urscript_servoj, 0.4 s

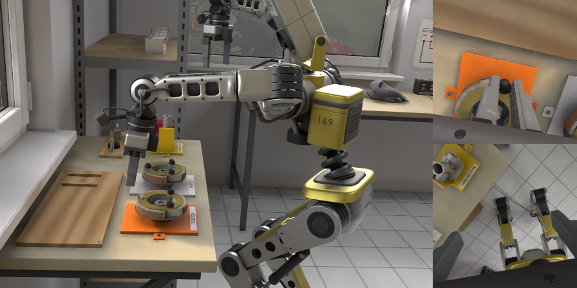R joints 137 2 -95 76 -44 98 -104, 336 60 284, 0 0 -100, 0 -100 0, 110. L joints 56 129 -67 98 108 -75 10, 179 634 90, 11 9 -99, 61 -80 0, 15. Torso joints 239. Base. Camera -496 1371 502, 50 -81 -31, -84 -54 7
servoj([2.3870, 0.0301, -1.6510, 1.3331, -0.7619, 1.7110, -1.8132]) # right
rq_move(0) # right
servoj([0.9750, 2.2502, -1.1697, 1.7111, 1.8924, -1.3012, 0.1686]) # left
rq_move(221) # left
set_torso([0.239])
set_base([0.000, 0.000, 0.0000])

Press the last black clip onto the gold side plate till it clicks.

servoj([2.3874, 0.0307, -1.6510, 1.3341, -0.7625, 1.7100, -1.8130]) # right
servoj([1.0191, 2.3291, -1.2651, 1.7977, 1.8912, -1.2476, 0.1496]) # left
rq_move(255) # left
